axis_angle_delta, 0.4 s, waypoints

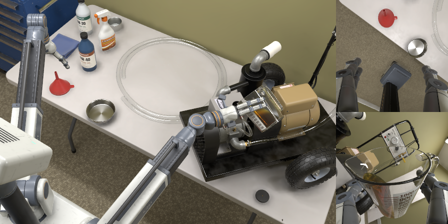R 752 -380 471, 77 -64 5, -31 -30 90, 112, tips 0 -69 145, 12 61 147, -12 59 147. L 581 514 356, 0 0 -100, 54 -84 0, 126, tips 0 75 145, 12 -74 147, -12 -74 147. Camera -203 -505 1554, 55 29 -79, 50 -86 4

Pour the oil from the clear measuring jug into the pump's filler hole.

right position: 0.0 0.2 0.1; rotation: -0.93 0.37 0.01 2.8; gripper: 9.7; thumb: 0.0 3.3 0.4; index: 0.0 -2.8 0.1; middle: 0.0 -2.9 0.1
left position: 0.0 0.0 0.0
